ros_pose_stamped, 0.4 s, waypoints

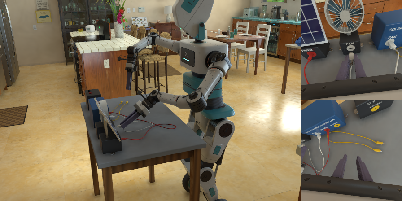R 477 -242 149, 23 24 -94, -38 -87 -31, 33. L 605 125 46, 82 0 -58, 0 -100 -1, 17. Base. Camera 897 1615 736, -28 -90 -34, -95 31 -3
right_pose: {position: {x: 0.4774, y: -0.2419, z: 0.1488}, orientation: {x: -0.963, y: 0.212, z: -0.086, w: 0.144}}
right_gripper: {position: 0.0332}
left_pose: {position: {x: 0.6052, y: 0.1254, z: 0.0461}, orientation: {x: -0.888, y: 0.000, z: -0.460, w: 0.003}}
left_gripper: {position: 0.0168}
base: {forward: 0.0000, left: 0.0000, turn_left: 0.000}

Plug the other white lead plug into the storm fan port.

right_pose: {position: {x: 0.4774, y: -0.2420, z: 0.1488}, orientation: {x: -0.963, y: 0.212, z: -0.085, w: 0.144}}
left_pose: {position: {x: 0.6154, y: 0.1242, z: 0.0491}, orientation: {x: -0.888, y: -0.002, z: -0.459, w: -0.001}}
left_gripper: {position: 0.0000}
base: {forward: 0.0001, left: 0.0000, turn_left: 0.000}
